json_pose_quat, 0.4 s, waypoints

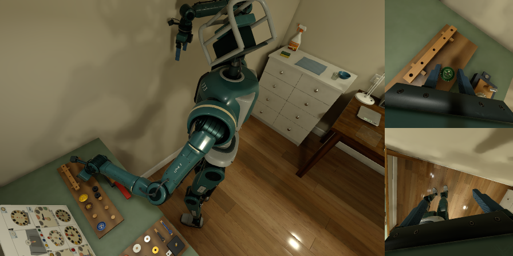R 328 -267 1274, 8 -2 -100, 0 -100 2, 110. L 588 374 877, 61 -4 -79, -7 -100 0, 40. Base. Camera 31 741 1810, 11 -67 -73, -95 -28 11
{"right": {"position": [0.328, -0.267, 1.274], "rotation": [0.012, 0.999, -0.002, 0.041], "gripper": 0.110}, "left": {"position": [0.588, 0.374, 0.877], "rotation": [0.012, 0.947, -0.031, 0.321], "gripper": 0.040}, "base": [0.000, 0.000, 0.000]}

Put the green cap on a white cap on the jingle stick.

{"left": {"position": [0.589, 0.374, 0.875], "rotation": [0.012, 0.947, -0.031, 0.320]}}
